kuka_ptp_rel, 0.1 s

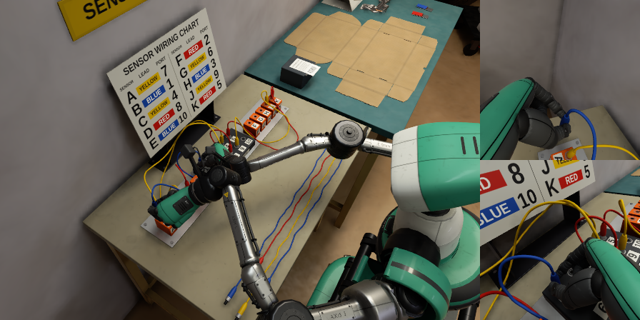R joints 112 -13 -101 45 -134 80 -35, 748 92 916, 65 26 -71, 41 -91 4, 0, tips 17 36 124, 16 58 126, 7 45 62, -10 43 56, -22 42 51. L joints 129 55 -97 94 49 -91 137, 683 355 1049, 71 -4 -70, -5 -100 1, 2, tips 15 -35 124, 16 -58 126, 7 -45 62, -10 -43 56, -22 -42 51. Torso joints 131. Base. Camera 262 622 1805, 33 -53 -78, -84 -55 2

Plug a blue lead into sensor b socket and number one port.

R: PTP_REL {A1 -0.16, A2 -0.06, A3 -0.11, A4 -0.08, A5 -0.11, A6 -0.08, A7 0.22}
L: GRIP(0.0)
